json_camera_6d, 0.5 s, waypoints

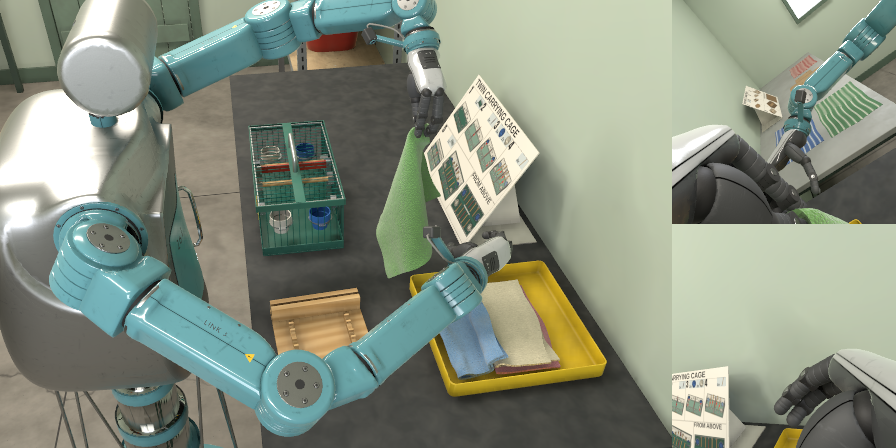R 235 34 1181, -16 -16 97, 97 -21 13, 50, tips 15 14 124, 21 79 125, 4 80 125. L 152 -169 1203, -3 89 46, -31 -45 84, 0, tips 15 -37 125, 22 -49 125, 4 -50 125. Base. Camera 1855, -1 -80 -60
{"right": {"position": [0.235, 0.034, 1.181], "rotation": [-0.184, -0.965, -0.186, 0.970, -0.210, 0.127], "gripper": 0.050, "thumb": [0.015, 0.014, 0.124], "index": [0.021, 0.079, 0.125], "middle": [0.004, 0.080, 0.125]}, "left": {"position": [0.152, -0.169, 1.203], "rotation": [-0.950, 0.118, -0.289, -0.311, -0.449, 0.838], "gripper": 0.000, "thumb": [0.015, -0.037, 0.125], "index": [0.022, -0.049, 0.125], "middle": [0.004, -0.050, 0.125]}, "base": [0.000, 0.000, 0.000]}

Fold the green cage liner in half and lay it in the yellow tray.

{"right": {"position": [0.219, 0.019, 1.201], "rotation": [-0.191, -0.959, -0.211, 0.946, -0.237, 0.219], "gripper": 0.050, "thumb": [0.015, 0.014, 0.124], "index": [0.021, 0.079, 0.125], "middle": [0.004, 0.079, 0.126]}, "left": {"position": [0.136, -0.164, 1.201], "rotation": [-0.994, -0.021, -0.108, -0.085, -0.480, 0.873], "gripper": 0.000, "thumb": [0.020, -0.075, 0.106], "index": [0.017, -0.025, 0.113], "middle": [0.005, -0.038, 0.118]}, "base": [0.000, 0.000, 0.000]}
